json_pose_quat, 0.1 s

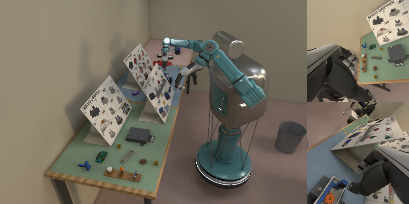R 368 -522 153, 0 1 -100, 50 86 1, 15, tips 15 26 124, 15 67 125, 6 44 74. L 521 249 423, 0 0 -100, -100 0 0, 67, tips 15 1 124, 21 -96 126, 5 -65 115. Base. Camera 935 1149 996, -22 -80 -56, -96 27 -2
{"right": {"position": [0.368, -0.522, 0.153], "rotation": [0.004, -0.260, -0.966, -0.006], "gripper": 0.015, "thumb": [0.015, 0.026, 0.124], "index": [0.015, 0.067, 0.125], "middle": [0.006, 0.044, 0.074]}, "left": {"position": [0.521, 0.249, 0.423], "rotation": [0.001, -0.707, 0.707, 0.000], "gripper": 0.067, "thumb": [0.015, 0.001, 0.124], "index": [0.021, -0.096, 0.126], "middle": [0.005, -0.065, 0.115]}, "base": [0.000, 0.000, 0.000]}

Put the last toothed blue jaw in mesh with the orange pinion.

{"left": {"gripper": 0.071, "thumb": [0.015, 0.012, 0.122], "index": [0.015, -0.106, 0.124], "middle": [0.006, -0.043, 0.078]}}
